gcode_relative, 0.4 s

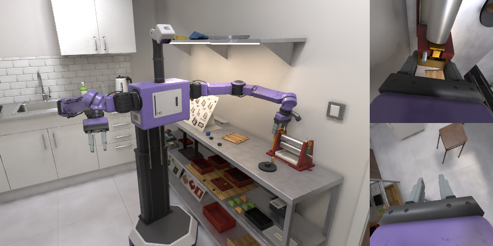R 346 -482 283, 54 -20 -82, -35 -94 0, 37. L 511 553 148, -21 1 -98, -18 -98 3, 61. Base. Camera 1250 -721 691, -75 57 -33, 60 80 -2

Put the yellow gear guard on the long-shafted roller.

T2 G91 G1 X-2.0 Y-2.9 Z-5.7 A0.5 B-0.2 C0.1 S51.4
